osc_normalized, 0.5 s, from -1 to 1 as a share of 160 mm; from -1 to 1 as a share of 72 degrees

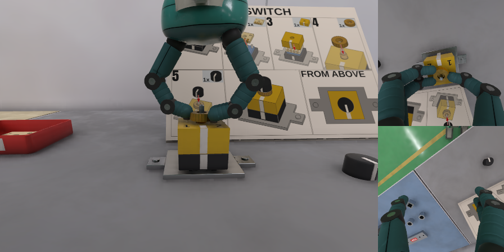R 489 -235 176, 0 0 -100, 0 100 0, 126, tips 0 -75 146, 12 74 147, -12 74 147. L 368 125 59, 0 0 -100, -27 96 0, 19, tips 0 20 130, 12 -16 131, -12 -16 131. Base. Camera 172 42 104, 86 44 -24, 45 -89 0

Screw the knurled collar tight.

[0.000, 0.000, 0.000, 0.000, 0.000, 0.000, -1.00, 0.000, 0.000, 0.000, 0.000, 0.000, 0.000, 0.000, 0.000, 0.000, 0.000, 0.000, 0.000, -0.002, -0.001, 0.327, 0.57, 0.000, 0.038, 0.009, 0.000, -0.040, 0.007, 0.000, -0.039, 0.007, 0.000, 0.000, 0.000]
